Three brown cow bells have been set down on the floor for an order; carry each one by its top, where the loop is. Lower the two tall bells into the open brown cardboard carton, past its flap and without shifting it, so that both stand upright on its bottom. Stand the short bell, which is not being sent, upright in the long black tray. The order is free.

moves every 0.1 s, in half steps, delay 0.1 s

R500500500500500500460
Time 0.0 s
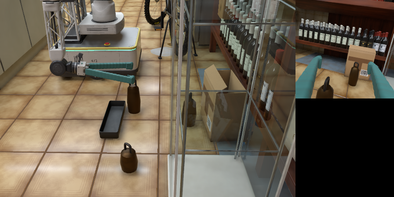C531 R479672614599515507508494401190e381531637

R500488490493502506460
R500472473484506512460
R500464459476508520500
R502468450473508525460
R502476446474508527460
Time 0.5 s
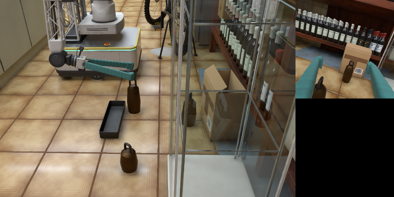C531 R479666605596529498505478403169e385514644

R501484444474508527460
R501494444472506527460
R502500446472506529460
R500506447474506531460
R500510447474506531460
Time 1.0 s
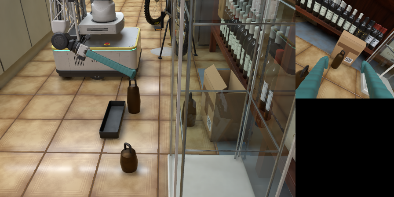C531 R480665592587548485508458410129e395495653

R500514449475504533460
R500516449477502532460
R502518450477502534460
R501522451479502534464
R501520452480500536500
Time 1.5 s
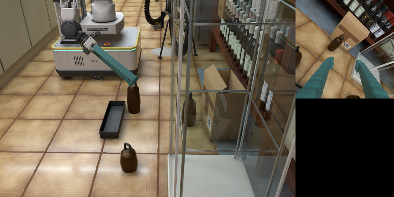C531 R480670578571565473521444420084e408484659

R501522452480500536500
R501522452480498538500
R501524452482498537500
R501522451484498537500
R501526451485498539500
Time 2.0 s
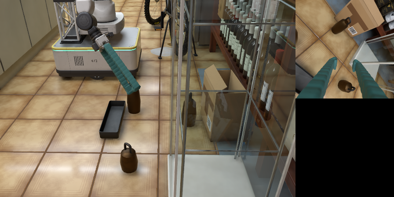C531 R480676565550579463542441431066e424479663

R501526451486496538500
R501528451486496538500
R500526449489496540500
R502528448489496540500
R503526442491496539500
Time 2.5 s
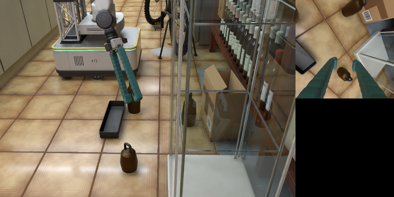C531 R480684552524587457564452440066e442482663

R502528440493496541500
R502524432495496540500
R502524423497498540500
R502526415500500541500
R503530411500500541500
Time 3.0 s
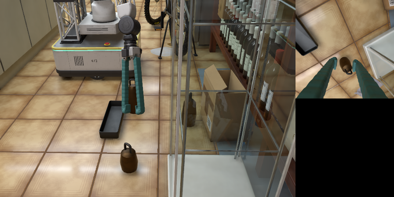C531 R480692536495590456579477443066e461496657

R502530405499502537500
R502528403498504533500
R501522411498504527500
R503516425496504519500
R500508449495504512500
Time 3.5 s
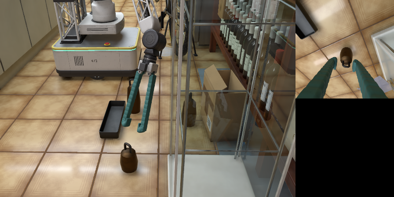C531 R480699514471587460581500441066e475524648

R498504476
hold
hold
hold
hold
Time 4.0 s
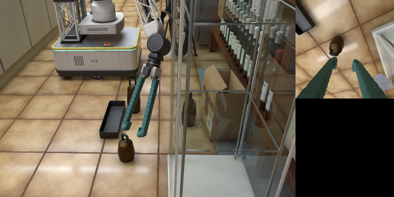C531 R480699511469585458580500441066e477527647

R493498522
R485498549
R480496564
R477500569
R479500560
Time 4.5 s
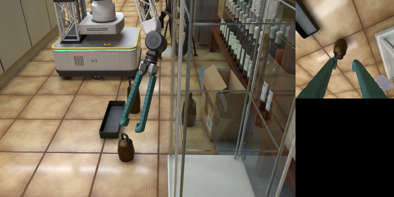C531 R476699523469585457581499441066e476517651

R486498546
R492500527
hold
R498500500
hold
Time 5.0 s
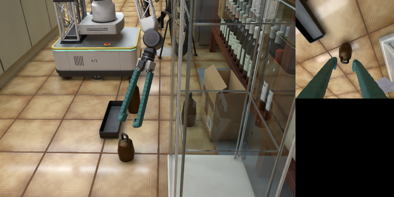C531 R474699529469585458581500441066e475513653

hold
hold
R496516491500502500500
R490532482
R484546477500504500500
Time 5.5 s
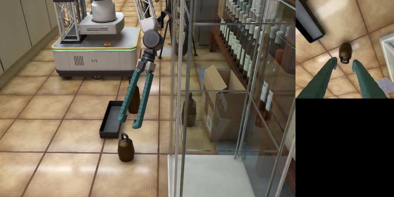C531 R473704526468585459580500440066e475517651

R481546474
R482546476
R485538481
R488528484
R491524488
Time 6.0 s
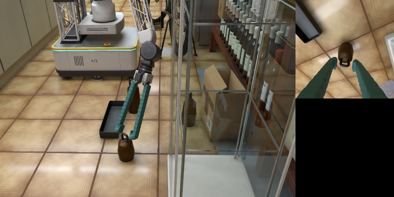C531 R469714521468585459579500439066e473528645

R494512493
R500502498
hold
hold
R500498500500502500460
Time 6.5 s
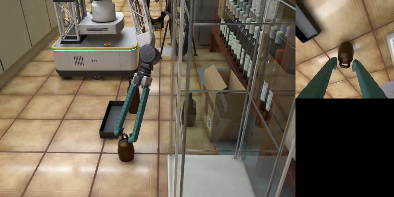C531 R469716521468585459579500439066e473529645

R500498500500502500460
R500500500500500500460
hold
R500498500500500500460
R500498500500500500460
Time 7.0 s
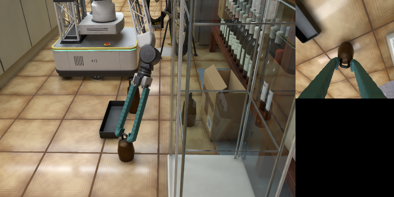C531 R469716521468585459579500438046e473530645

R500498500500500500490
R500498500500500500490
R500498500500500500490
hold
hold
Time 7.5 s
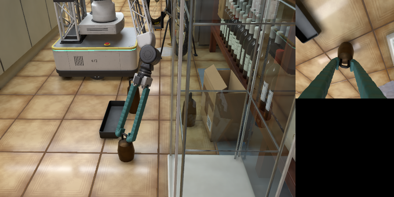C531 R469716521468585459579500438045e473530645

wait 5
R500496500
hold
hold
R500480500
R499460502
R498440511500498500500
R493430524500496500500
R486426546500494500500
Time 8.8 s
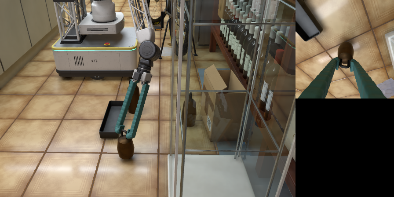C531 R468708522468585458580500439045e472520648

R480432571502490500500
R472448589502488501500
R468460598505486503500
R466472601505484503500
R466480599505484503500
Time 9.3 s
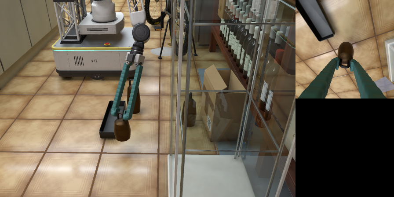C531 R462694543474585453587499450045e465495660

R469490596504486501500
R470494589505486503500
R471498585505486503500
R471502587504486501500
R473502587504486501500
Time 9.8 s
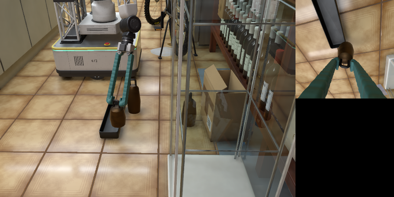C531 R455692567481585450593499464045e459483666

R472506589504486501500
R470508589502488501500
R473508585502488501500
R477510575505490503500
R480510562505494503500
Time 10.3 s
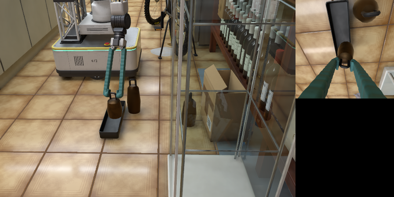C531 R448694591488585448597499477045e454478668

R483510551502496501500
R487508542502496500500
R489506531504496501500
R494502518
R497500507
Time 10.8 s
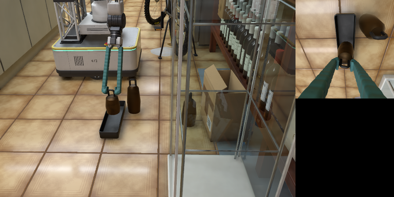C531 R445697601490586449598500481045e452478668

hold
R500498500498500500500
hold
R500496502
R500496502
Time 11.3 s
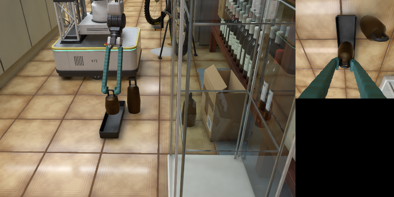C531 R445697601489585449598501480045e452479668

R500508500
R498522500498500499500
R499534502
R500542502498500500500
R500544500
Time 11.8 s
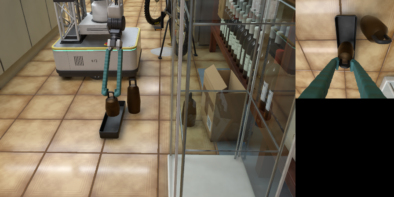C531 R444704601490585448598500480045e454486662

R500542500
R500534502
R500528502
R500520502
R500512500
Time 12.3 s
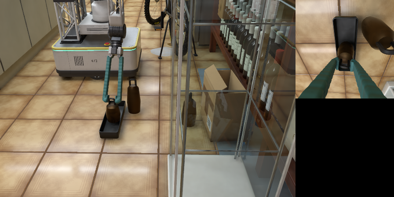C531 R444713601489585448598500480045e456496656

R500504500
hold
hold
hold
R500500498500500500521
hold
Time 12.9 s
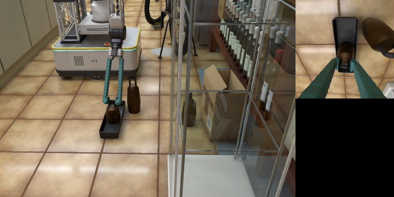C531 R444715601489585448598500480045e456497656

hold
hold
hold
hold
hold
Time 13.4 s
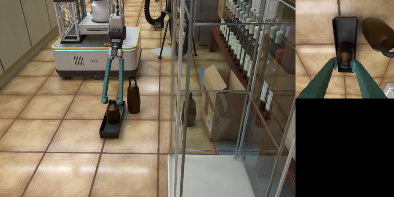C531 R444715601489585448598500480066e456497656

hold
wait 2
R503480514
R504458526
R507434531
R508422533500500498500
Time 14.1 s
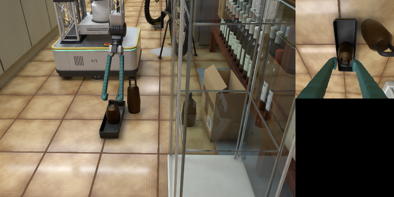C531 R446705606490584447598500480066e456489661

R509412531504500493500
R512412526511502485500
R519410526518502481500
R526414531522498480500
R539422536525494484500
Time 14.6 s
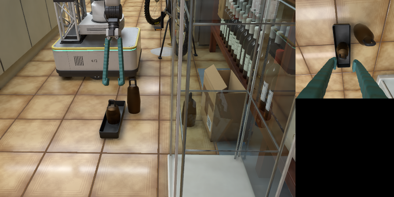C531 R450684613500590455597490480066e445462681

R551434541528490489500
R562456543530486495500
R566482546531484501500
R570506545530482505500
R572514543527482510500
